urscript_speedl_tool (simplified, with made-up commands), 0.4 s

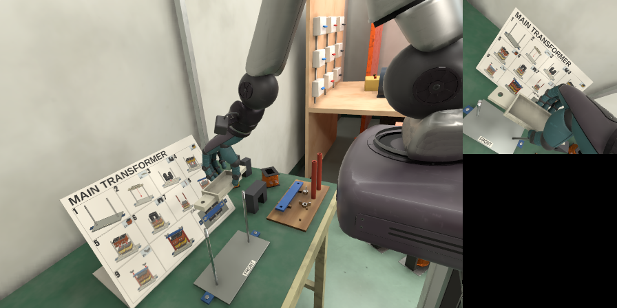R -55 302 518, 4 100 -3, -85 5 52, 44, tips 14 16 124, 21 75 126, 4 75 125, -12 75 121, -27 71 109. Base. Camera 539, -5 42 91, 99 12 0

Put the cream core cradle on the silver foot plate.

speedl(in_tool([0.030, -0.022, 0.037, 0.00, 0.00, 0.00]), a=5)
rq_move(176)
set_thumb([0.003, 0.002, 0.001])
set_index([0.000, 0.000, 0.000])
set_middle([0.000, 0.000, 0.000])
set_ring([0.000, 0.000, 0.000])
set_little([0.000, 0.000, 0.000])
set_base([0.000, 0.000, 0.000])
